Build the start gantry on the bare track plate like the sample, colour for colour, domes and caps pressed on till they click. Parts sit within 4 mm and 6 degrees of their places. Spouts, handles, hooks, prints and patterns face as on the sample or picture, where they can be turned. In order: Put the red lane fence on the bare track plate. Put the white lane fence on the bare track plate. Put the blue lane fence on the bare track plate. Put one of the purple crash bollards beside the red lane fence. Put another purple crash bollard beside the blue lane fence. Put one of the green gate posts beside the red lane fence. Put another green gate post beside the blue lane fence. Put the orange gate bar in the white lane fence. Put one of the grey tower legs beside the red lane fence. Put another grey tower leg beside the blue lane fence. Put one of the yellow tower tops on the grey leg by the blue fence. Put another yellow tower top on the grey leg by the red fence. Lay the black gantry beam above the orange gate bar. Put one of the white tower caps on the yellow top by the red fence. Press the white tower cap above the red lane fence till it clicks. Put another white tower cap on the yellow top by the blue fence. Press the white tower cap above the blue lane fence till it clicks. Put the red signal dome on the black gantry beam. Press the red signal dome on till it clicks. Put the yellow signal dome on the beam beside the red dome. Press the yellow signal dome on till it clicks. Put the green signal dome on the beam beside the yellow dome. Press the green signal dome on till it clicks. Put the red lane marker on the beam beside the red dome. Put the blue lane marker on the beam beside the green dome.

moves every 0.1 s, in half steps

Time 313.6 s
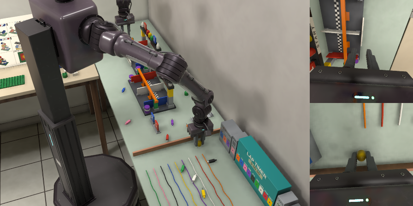C540 R544795521500600500406500467022e508666491 L448751710500600500405500468025e384648689

R496470501
R496456505
R493442509
R488430522
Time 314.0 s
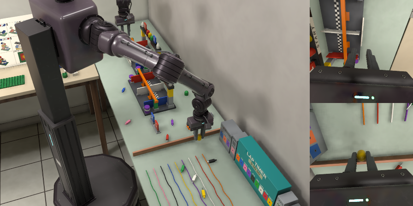C540 R543784522500600500406500467022e505662486 L448751709500600500405500468025e384648689

R482424536
R475424553
R471430567
R467436576
